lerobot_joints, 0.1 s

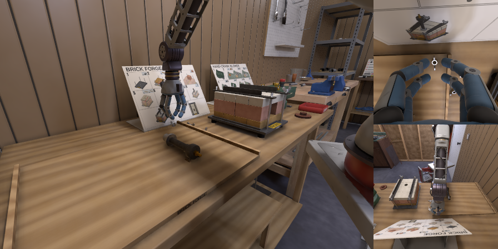R joints 36 51 84 0 46 85, 784 -380 885, -1 1 -100, -52 -86 0, 22, tips 18 -19 146, 18 19 147, -18 19 146, -18 -19 146. Torso joints 457. Base. Camera 501 288 1096, 30 -89 -34, -95 -32 -1
{"j1.pos": 35.9, "j2.pos": 51.0, "j3.pos": 83.8, "j4.pos": 0.0, "j5.pos": 45.8, "j6.pos": 85.3, "grip.pos": 17, "thumb_x.pos": 18.2, "thumb_y.pos": -19.0, "thumb_z.pos": 146.4, "index_x.pos": 18.4, "index_y.pos": 18.9, "index_z.pos": 146.7, "middle_x.pos": -18.4, "middle_y.pos": 18.9, "middle_z.pos": 146.2, "ring_x.pos": -18.4, "ring_y.pos": -19.2, "ring_z.pos": 146.3, "t1.pos": 456.9, "forward.pos": 0.0, "left.pos": 0.0, "turn_left.pos": 0.0}

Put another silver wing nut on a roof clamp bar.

{"j1.pos": 35.6, "j2.pos": 51.1, "j3.pos": 83.9, "j4.pos": 0.1, "j5.pos": 44.8, "j6.pos": 84.5, "grip.pos": 17, "thumb_x.pos": 18.2, "thumb_y.pos": -19.1, "thumb_z.pos": 146.4, "index_x.pos": 18.4, "index_y.pos": 19.0, "index_z.pos": 146.7, "middle_x.pos": -18.4, "middle_y.pos": 19.1, "middle_z.pos": 146.2, "ring_x.pos": -18.4, "ring_y.pos": -18.6, "ring_z.pos": 146.4, "t1.pos": 457.0, "forward.pos": 0.0, "left.pos": 0.0, "turn_left.pos": 0.0}
